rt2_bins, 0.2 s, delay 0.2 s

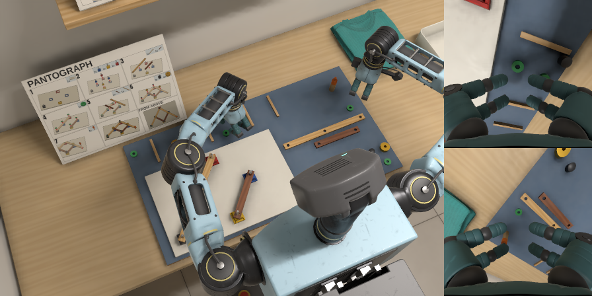R 466 -391 956, 0 0 -100, -67 74 0, 28, tips 19 -22 109, 19 22 109, -19 23 109, -19 -22 109. L 550 5 861, 0 0 -100, 95 31 0, 25, tips 18 20 109, 19 -21 109, -19 -21 109, -19 21 109. Base. Camera -139 309 2242, 41 -16 -90, -39 -92 -1

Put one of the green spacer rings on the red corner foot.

0 128 128 128 128 128 128 190 128 128 128 128 128 128 128 128 128 128 128 128 128 128 128 128 128 128 199 128 128 128 128 128 128 128 128 128 128 128 128 128 128 128
